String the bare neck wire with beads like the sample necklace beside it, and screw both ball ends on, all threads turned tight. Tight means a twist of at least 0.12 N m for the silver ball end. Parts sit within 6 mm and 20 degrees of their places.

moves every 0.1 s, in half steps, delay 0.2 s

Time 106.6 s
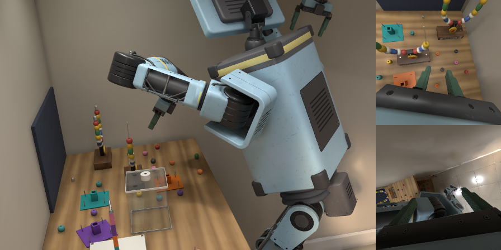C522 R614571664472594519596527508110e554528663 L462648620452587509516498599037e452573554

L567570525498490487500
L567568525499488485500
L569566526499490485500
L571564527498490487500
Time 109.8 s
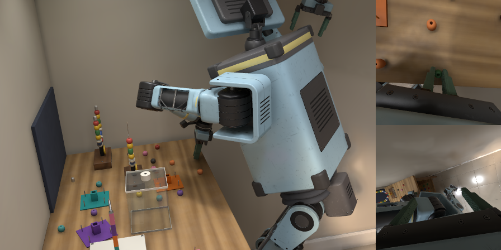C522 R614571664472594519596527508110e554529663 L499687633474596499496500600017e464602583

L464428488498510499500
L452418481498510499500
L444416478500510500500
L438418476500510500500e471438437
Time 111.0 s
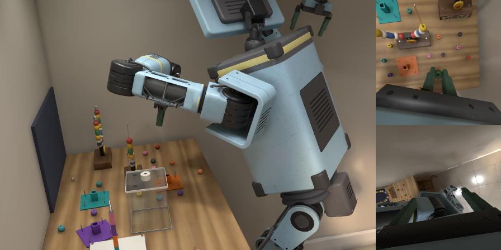C522 R614571664472594519596527508110e554529663 L461640619475597505520500598017e449574544

L412458467500510500500
L413468465500510500500
L430484471500508500500
L450496480499506502500
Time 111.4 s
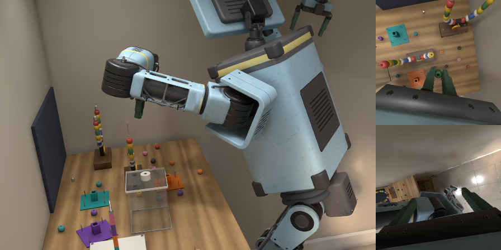C522 R614571664472594519596527508110e554529663 L442630612476597507528500596017e449572531

L474502491499504502500
hold
hold
hold
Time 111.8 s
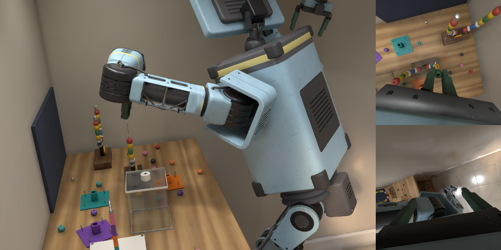C522 R614571664472594519596527508110e554529663 L435630610476597508531500595017e448574528

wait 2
L502502501
hold
L502500501
hold
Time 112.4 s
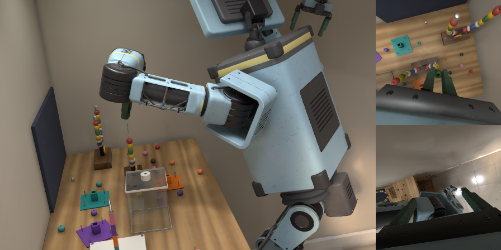C522 R614571664472594519596527508110e554529663 L435630610475597508531500595017e448574528

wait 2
L500508500
L500516500
L498522499
L498524499
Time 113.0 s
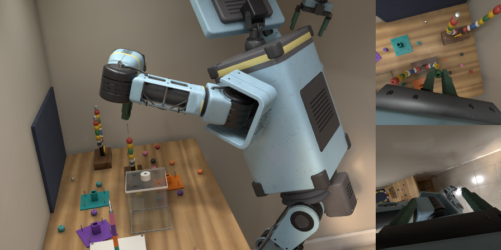C522 R614571664472594519596527508110e554529663 L436632610476597508531500595017e448574528

L500532500
L500534500
L500522500
L500506500
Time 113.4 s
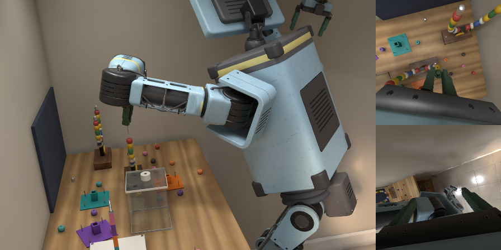C522 R614571664472594519596527508110e554529663 L435638610476597508531500595017e447578528

hold
hold
L500500500500500500520
hold
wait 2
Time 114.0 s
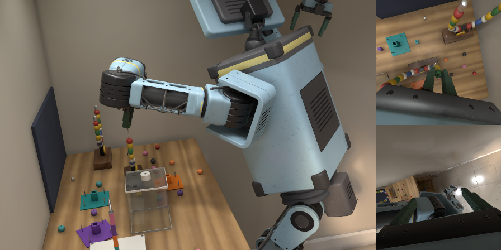C522 R614571664472594519596527508110e554529663 L435639610476597508531500595028e447578528

L504486501
L511462504500502500500
L532452500500504500500e508470496
L560462491500506500500e508470490
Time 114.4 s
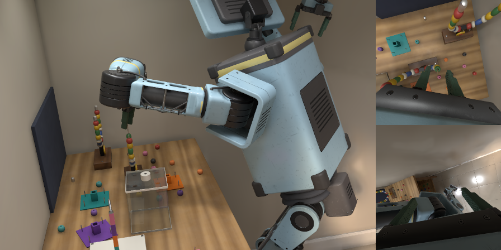C522 R614571664472594519596527508110e554529663 L436637610476597508531500595037e447576528

L571492472500506500500e505486474
L562528450500506500500e500506458
L548558436
L534570433500504500500
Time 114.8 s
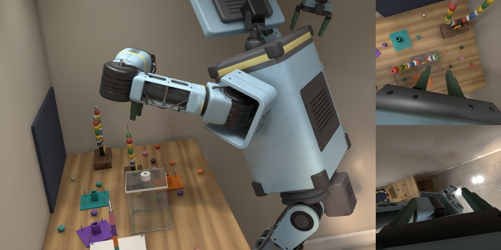C522 R614571664472594519596527508110e554528663 L448632606475596509535500594037e449573523

L523572434500506500500
L519576434499506497500
L512578434500506500500
L505578436500506500500e511540443
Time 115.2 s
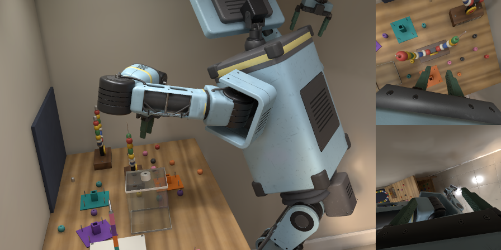C522 R614571664472594519596527508110e554529663 L455647591476597510538500592037e448582510

L499578436500506500500e517540440
L490580437500506500500e520542441
L480580440498506499500
L467578444498504499500
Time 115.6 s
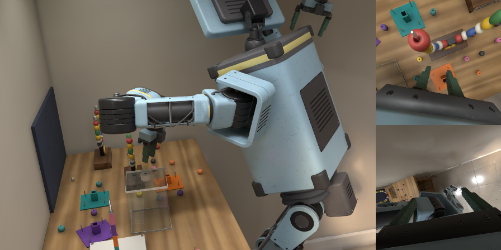C522 R614571664472594519596527508110e554528663 L456664577477597511543500590037e452591497

L459562458500504500500
L460540475500504500500
L470520490
L486506497
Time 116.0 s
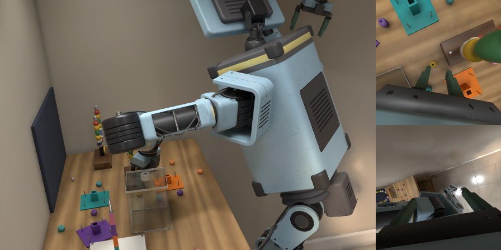C522 R614571664472594519596527508110e554529663 L449679567478597512546500589037e456597488

hold
hold
hold
L500514500
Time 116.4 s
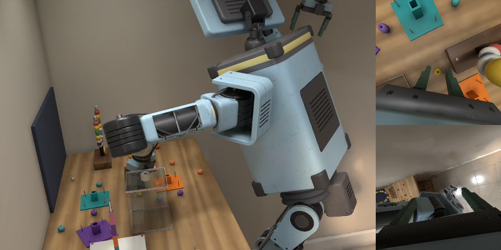C522 R614571664472594519596527508110e554529663 L446681566478597512546500589037e456598488

L502528501
L502532501
L502526501
L503516499
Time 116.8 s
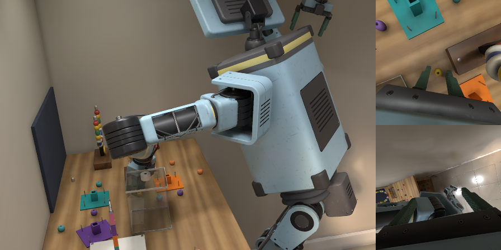C522 R614571664472594519596527508110e554529663 L446686566478597512546500589037e455600489

hold
hold
L500500500499500502463
hold
hold
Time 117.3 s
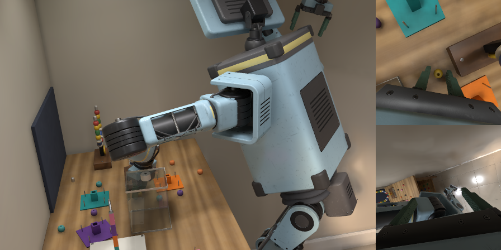C522 R614571664472594519596527508110e554529663 L446688566477597512546500589037e455601490

hold
L502496501
L511480506
L523460512e497480501
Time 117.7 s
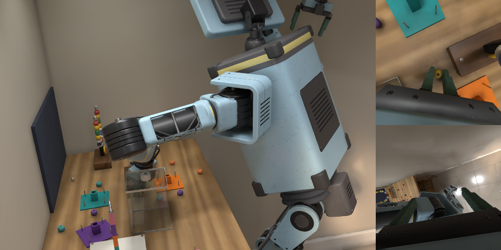C522 R614571664472594519596527508110e554529663 L447688566477597512546501589020e455600490

L538442526e491474514
L544432538e484470528
L537428547501500498500
L525422551
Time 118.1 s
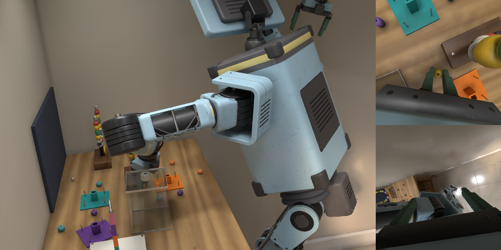C522 R614571664472594519596527508110e554529663 L453678570477597512546500589020e453596493

L515420554
L506420557
L495422557e489452549
L489422557e494450549
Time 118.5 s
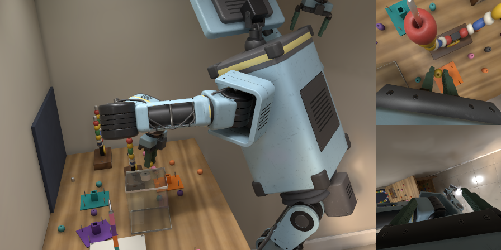C522 R614571664472594519596527508110e554529663 L458660581477597512546500589020e450587503

L482424557
L476428557
L465432558
L455436556
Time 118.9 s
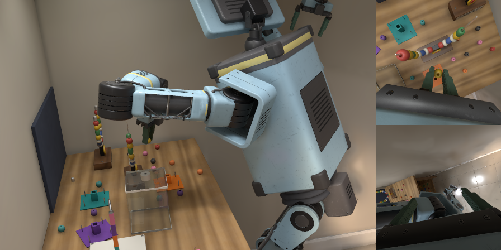C522 R614571664472594519596527508110e554529663 L455644594477597512546500589020e449578514

L443450554
L434462549502502501500e500486538
L439482534e499492527
L455496520
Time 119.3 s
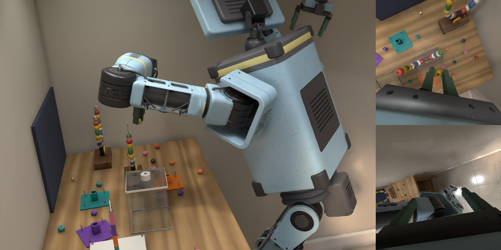C522 R614571664472594519596527508110e554529663 L444631606477597512547500589020e448574523

L477502507
hold
L500500500
hold
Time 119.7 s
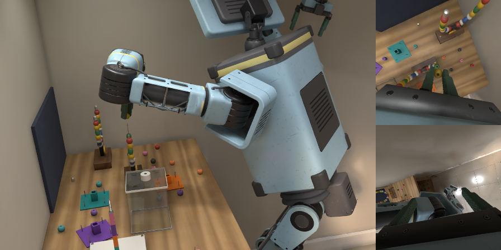C522 R614571664472594519596527508110e554529663 L436630610477597512547500588020e448574525

L500502500
L500510500
L500518500
L500522500
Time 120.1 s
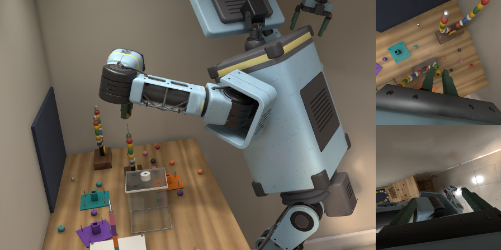C522 R614571664472594519596527508110e554529663 L436630610477597512547500588020e448574526

L498524499
L498528499
L500528500
L500520500
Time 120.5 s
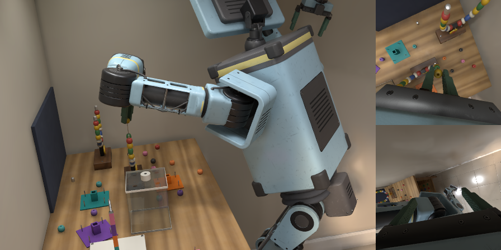C522 R614571664472594519596527508110e554529663 L435636610477597512547500588020e447577526

hold
hold
hold
L500498500500500500517
hold
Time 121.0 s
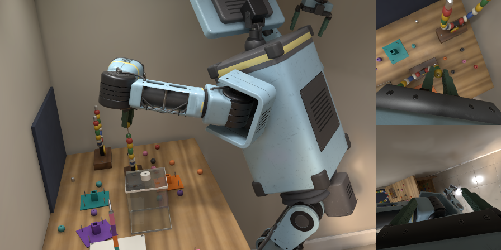C522 R614571664472594519596527508110e554529663 L436638610477597513547500588020e447578526

L500500500
hold
L500488506
L496468518498504499500
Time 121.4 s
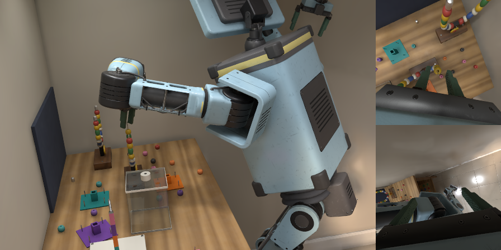C522 R614571664472594519596527508110e554529663 L435638610477597513547500588037e447578526

L492472542500508500500
L492504571500512500500
L497540588500514500500
L503560588499512502500e505526584
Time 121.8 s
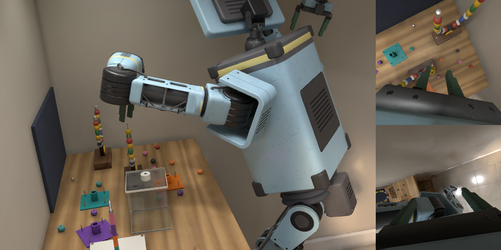C522 R614571664472594519596527508110e554529663 L434635619478597513552500586037e447577534

L512572580499512502500e509530579
L519576572500514500500
L525582568500514500500
L528582567502512501500
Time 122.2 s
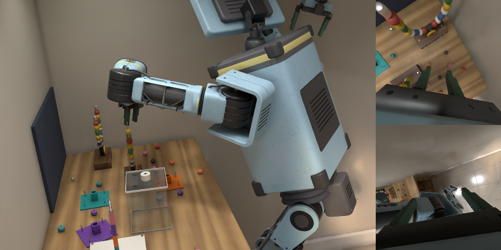C522 R614571664472594519596527508110e554528663 L437649637480597515560501580037e449584552

L532580566502512501500
L535580563502512501500
L542578561500512500500
L549572559499514502500
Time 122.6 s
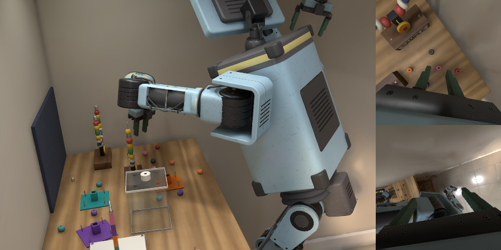C522 R614571664472594519596527508110e554528663 L444667652481597517567500574037e453596567

L550558551499512502500
L544538538502508501500
L528518522502504501500
L512506508
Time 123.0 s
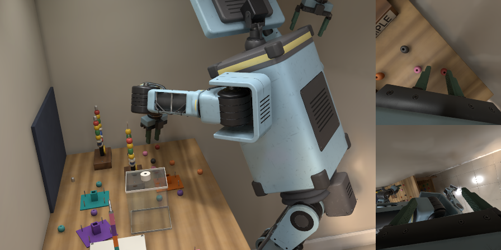C522 R614571664472594519596527508110e554528663 L454680663482597518573501568037e461604578

hold
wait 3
L498500499
hold
hold
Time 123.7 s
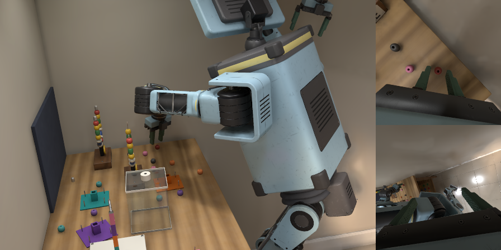C522 R614571664472594519596527508110e554528663 L456681664482597519574501567037e462605579

hold
L502514501
L501530503
L501534503
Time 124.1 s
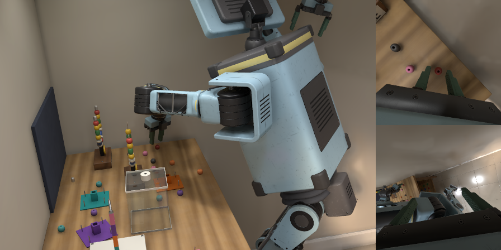C522 R614571664472594519596527508110e554528663 L456682664482597519574500568037e462605580

L500528500
L500516500
hold
hold
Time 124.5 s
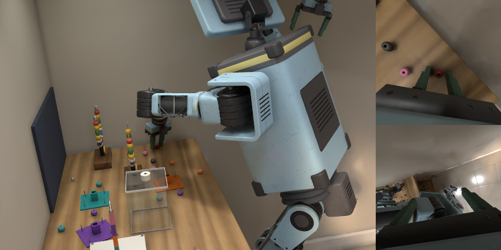C522 R614571664472594519596527508110e554528663 L456688664482597519574501568037e463609581

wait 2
L500500500501502498463
hold
L500500500500500500500
hold
